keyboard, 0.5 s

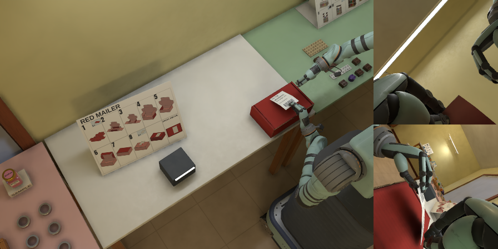R 498 1489 1039, -48 88 -5, -68 -41 -61, 0, tips 12 37 104, 17 45 105, 3 42 105. L 450 1492 931, -55 17 82, 16 98 -10, 0, tips 14 -34 104, 18 -42 105, 4 -42 105. Base. Camera 2404, -1 87 49, 100 1 0

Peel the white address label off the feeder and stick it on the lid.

R> a22 f6 s15 L> a3 f20 s2 k8 q1 l5
